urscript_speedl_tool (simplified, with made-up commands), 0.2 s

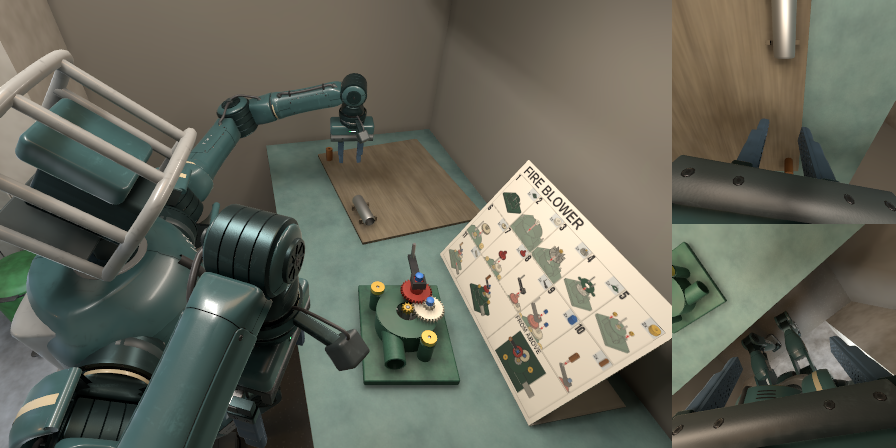R -62 430 219, -1 100 0, -26 0 -96, 110. L 42 612 963, -2 99 14, -100 -1 -6, 38. Base. Camera 733, 0 67 75, 100 -1 0

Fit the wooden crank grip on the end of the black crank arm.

right: speedl(in_tool([0.000, 0.000, 0.000, 0.00, 0.00, 0.00]), a=5)
right: rq_move(0)
left: speedl(in_tool([-0.265, 0.054, 0.077, -0.07, -0.08, -0.67]), a=5)
left: rq_move(167)
set_base([0.000, 0.000, 0.00])
